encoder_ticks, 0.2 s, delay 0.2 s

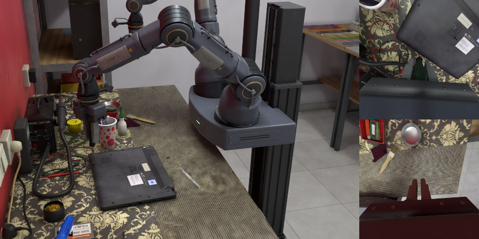R joints 0 3 -23 111 -20 60 -13, 341 -378 233, 0 0 -100, 0 -100 0, 8. L joints 3 50 13 76 -34 62 -122, 570 177 128, 0 0 -100, -56 83 0, 26. Torso joints 497. Base. Camera 588 1452 747, -22 -89 -41, -97 23 1
2045,2080,1789,3316,1820,2727,1896,8,2079,2612,2192,2913,1660,2755,662,26,497,0,0,2048

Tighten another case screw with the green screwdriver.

2046,2082,1789,3317,1820,2723,1895,9,2001,2608,2059,2907,1773,2723,1187,0,498,0,0,2048
